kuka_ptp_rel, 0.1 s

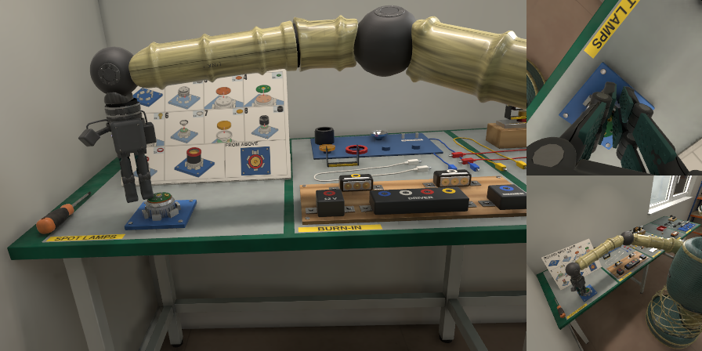R joints 104 -7 76 54 111 86 -18, 843 274 65, -1 0 -100, 98 -22 -1, 8. Torso joints 397. Base. Camera 62 479 367, 79 -51 -35, -56 -82 -7

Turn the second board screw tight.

PTP_REL {A1 0.38, A2 -0.03, A3 -0.92, A4 -0.23, A5 0.81, A6 -0.55, A7 10.91}
GRIP(7.6)
